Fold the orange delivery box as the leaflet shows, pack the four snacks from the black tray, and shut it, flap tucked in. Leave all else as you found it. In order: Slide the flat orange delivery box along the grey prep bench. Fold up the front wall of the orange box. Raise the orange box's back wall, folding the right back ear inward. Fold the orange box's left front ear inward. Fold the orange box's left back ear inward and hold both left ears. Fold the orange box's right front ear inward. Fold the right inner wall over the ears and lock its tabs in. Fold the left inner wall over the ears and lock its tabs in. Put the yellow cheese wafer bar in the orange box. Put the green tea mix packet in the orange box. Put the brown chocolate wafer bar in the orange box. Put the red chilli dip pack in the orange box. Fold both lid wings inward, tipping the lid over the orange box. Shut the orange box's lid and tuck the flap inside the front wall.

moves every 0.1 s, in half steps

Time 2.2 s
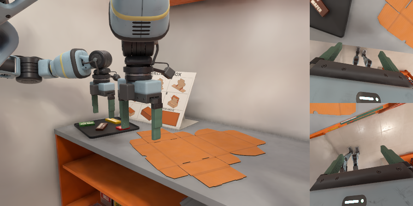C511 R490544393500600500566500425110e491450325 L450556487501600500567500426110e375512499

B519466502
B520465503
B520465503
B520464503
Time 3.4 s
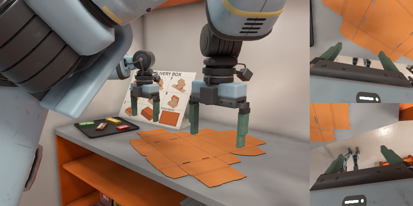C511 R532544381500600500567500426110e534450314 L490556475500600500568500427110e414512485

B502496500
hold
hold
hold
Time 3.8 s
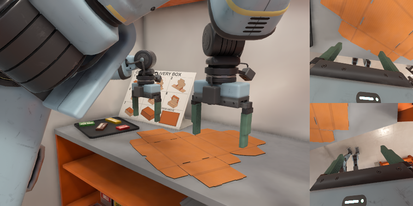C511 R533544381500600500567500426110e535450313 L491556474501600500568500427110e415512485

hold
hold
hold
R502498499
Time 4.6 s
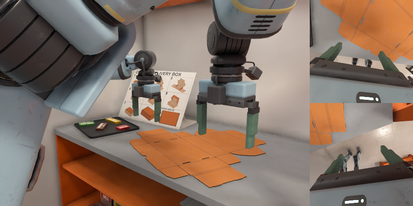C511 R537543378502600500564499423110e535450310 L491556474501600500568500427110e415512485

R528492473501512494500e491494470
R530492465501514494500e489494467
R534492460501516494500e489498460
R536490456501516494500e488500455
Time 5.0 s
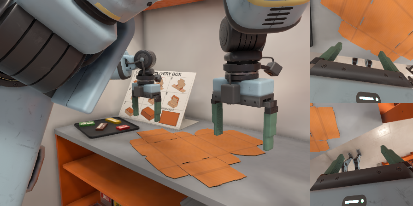C511 R544541370506600501555497416110e533449302 L491555474501600500568500427110e415512485

R536494452501518494500e488504451
R535494447503520493500e485506446
R531498445503522493500
R527500445504522495500
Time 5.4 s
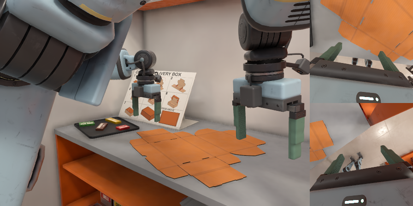C511 R551540358511599502541497409110e530451290 L491556474501600500568500427110e415512485

R523504443505522497500
R518510446504522500500e482524445
R513516449504522500500e482528450
R507520455507522500500e483538447
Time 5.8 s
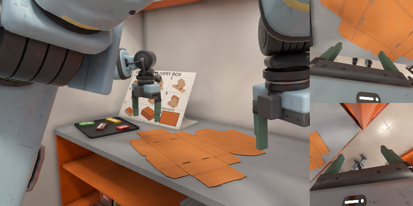C511 R555543346512599504525501403110e526457277 L491556474501600500568500427110e415512485

R502526461508520502500e484548449
R496532472509518504500e487554454
R488538481509516506500e490562459
R484538493509514506500e494564468
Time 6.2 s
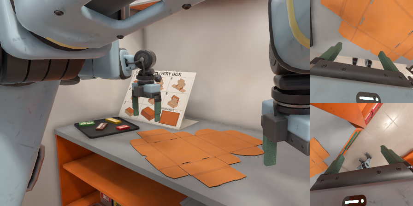C511 R554550340510599510511509401110e523469267 L491556474501600500568500427110e415512485

R477544505509512506500e498568475
R474544519511508507500e501570483
R470542531511504507500e506574494
R466542540510502508500e511574502
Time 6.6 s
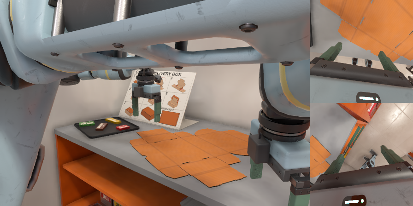C511 R548559344505598518505517402110e523485263 L491556474500600500568500427110e415512485

R464534551511498507500
R460530561510494505500e518566522
R458526564509492504500e521560529
R454522577509490504500e528560544
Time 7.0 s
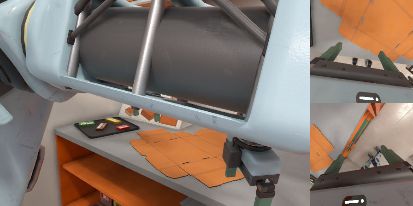C511 R539566357500597525508525404110e527499268 L491555474501600500568500427110e416512485

R451518576508488502500e528552548
R454510574506486498500e529540550
R453506572506484498500e530532559
R456500568507484496500e527524558
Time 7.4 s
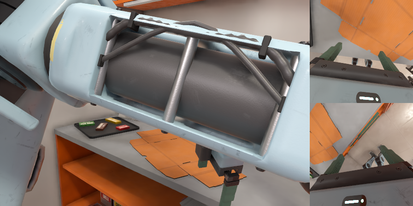C511 R529568374498595530518530406110e533509279 L491555474501600500568500427110e415512485

R455498564505482492500e528516563
R457496560502482492500e529508565
R461492555502482492500e527500566
R464492548502482489500e524492561
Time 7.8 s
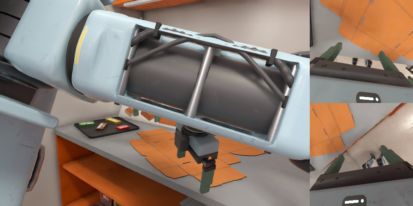C511 R520567386499595532532530410110e540511294 L491556474500600500568500427110e415512485

R467492542501484487500e521488560
R470490538501484487500e518484559
R474490533500484486500e516480556
R480490529500486486500e513478554
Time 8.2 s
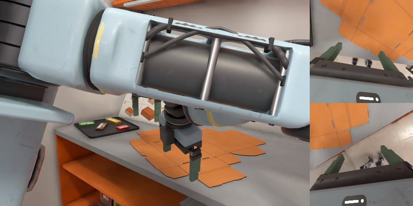C511 R514565395506594533546527415110e544507307 L491555474501600500568500427110e415512485

R483492525500488486500e511476547
R486494519499488487500e509476544
R489492516500490488500e507474538
R491494513500492488500e506476532
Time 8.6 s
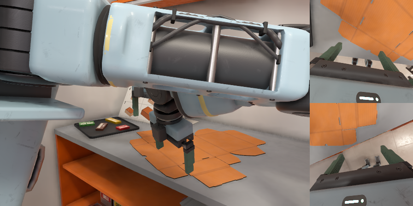C511 R511564399512594533555522419110e546502316 L491556474500600500568500427110e416512485

R495494510500492488500e504478528
R496494509499492491500e502484522
R497496507498494494500e501484521
R498498504498496494500
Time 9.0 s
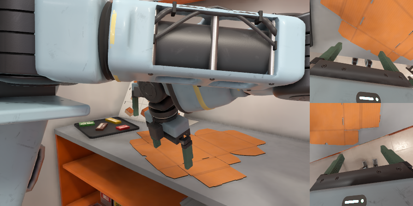C511 R510563401516593533560517422110e546498322 L491556474500600500568500427110e416512485

R498498504
R498498501501498497500
hold
R500500500500500500500
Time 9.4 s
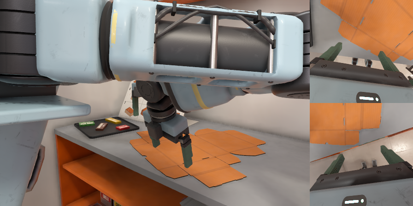C511 R510562401518592534562516423110e546497323 L491556474501600500568500427110e416512485

hold
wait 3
L501502494497498499500
L504504488493496500500
L507506481489492498500
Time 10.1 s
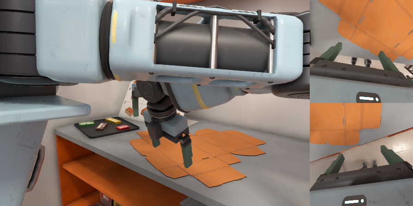C511 R510562401518593534561516423110e546497323 L492556473501600498569498428110e416513484

L508506476486490497500e500500500
L508506471485488498500e500498500
L510504468480486498500e501502497
L514506458475484497500e502508496
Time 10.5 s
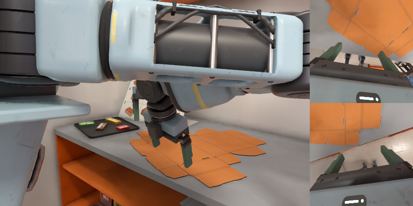C511 R510562401518593534561516423110e546497323 L493557468503599488575490434110e416513484

L516504454472480497500e502508496
L518502451468476499500e502510496
L522496446465472501500e504510495
L523496443462470503500e504512495
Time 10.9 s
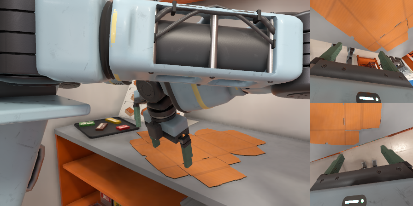C511 R510563401518593534561516423110e546497323 L498558456509593464585474455110e417515483

L526488441458468505500e503512493
L528482440455464507500e503512493
L532476442451462509500e502514492
L534470445448460511500e502514492
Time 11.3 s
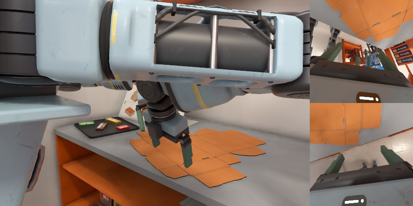C511 R510562401518593534561516423110e546497323 L504554443518577438595469489110e418518481

L539464449444458516500e502516492
L543458456440456521500e504518491
L549452465438454525500e504518491
L551446475434454527500e502516492
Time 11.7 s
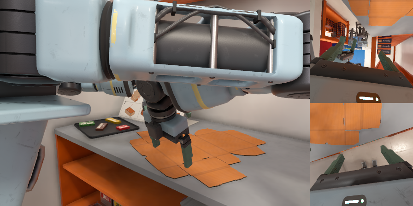C511 R510563401518593534561516423110e546497323 L512546434531552420595485527110e419521479

L553448486430456532500e504518491
Re501494502 L557446500427456534500e505516490
L561444511427458534500e505514490
L562444520427462534500e507510489
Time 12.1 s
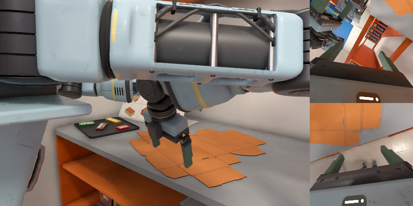C511 R510562401518593534561516423110e546497323 L525534432551517415579529553110e420524477

L562450527430464535500e510508489
L562452534430466535500e511504491
L561456540430468532500e512500490
L559466545432470531500e515498490
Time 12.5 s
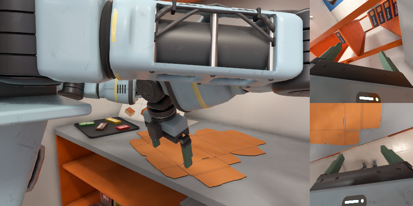C511 R510562401518593534561516423110e546497323 L540522440573488433548579538110e423525475

L559476548433472533500e515496490
L555490550433474535500e515496490
L552498552431474537500e515494490
L548512550432476538500e515494490
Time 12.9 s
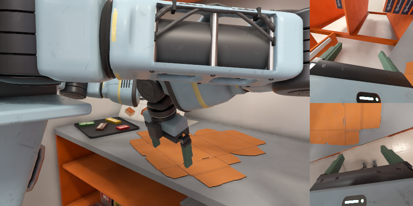C511 R510562401518592534561516423110e546496323 L552519452589480459520598497110e426523473

L542524547432478538500e515494490
L538534545433478540500e515494490
L532544536433480540500e515494490
L525552529433480540500e515494490
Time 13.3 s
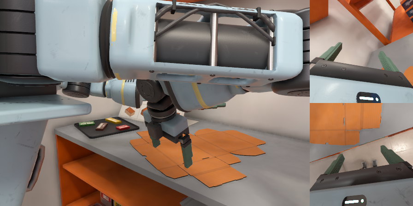C511 R510563401518593534561516423110e546497323 L560527461598492481497586449110e430522471

L521556522434482542500e514494489
L515558509436484541500e516494488
L509566504437482542500e514492489
L501564494441486542500e515488490
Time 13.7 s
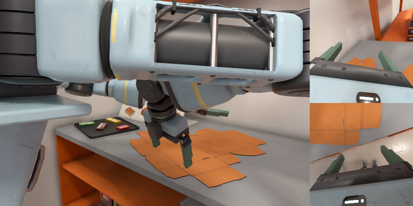C511 R510562401518593534561516423110e546497323 L564540464598517492485547413110e433520468

L495562489446486546500e515482493
L486564492452484552500e514474496
L474560500460484553500e514466500
L464550511473484550500e512458504
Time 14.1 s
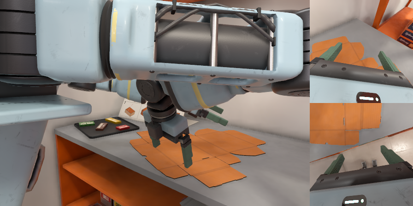C511 R510562401518593534561516423110e546497323 L561553462587548491487507401110e436515467

L456544523482482549500e510456505
L451532531488482548500e509454506
L448524538491480546500e509454506
L446516541494480544500e507458503
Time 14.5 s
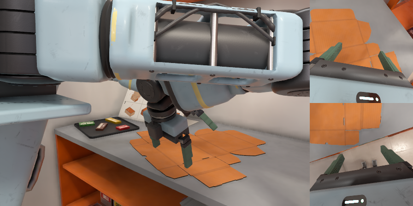C511 R510563401518593534561516423110e546497323 L550561469566575496502493400110e438505469

L446506541497478540500e506458501
L445502537498478534500e502462503
L447498536499480532500e502466503
L450492536499480529500e503468501
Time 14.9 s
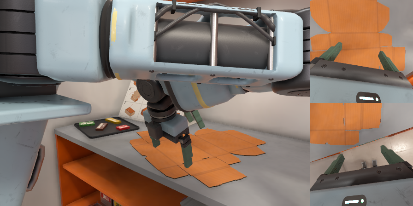C511 R510562401518593534561516423110e546497323 L538562477544590503520493402110e438497470

L455490531499480524500e503472501
L458488527499482522500e501474502
L462492522498484520500e502480499
L470488519499486517500e502482496
